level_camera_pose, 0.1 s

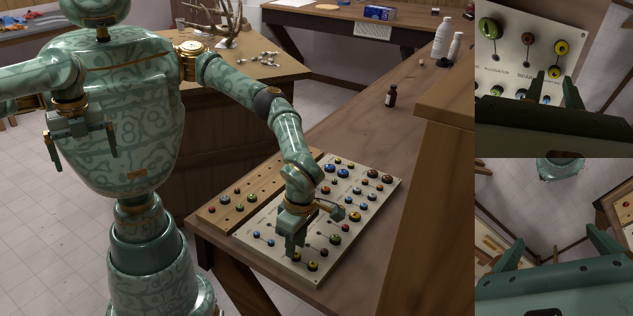R -355 463 732, 0 100 0, 89 0 45, 110. L 118 665 641, -1 100 -1, -63 -1 -78, 33. Base. Camera 699, -1 54 84, 100 3 0
R411616433500600500589500545110 L529666410499600499437499422033 B500500500

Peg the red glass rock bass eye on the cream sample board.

L525663415499600500437500422033
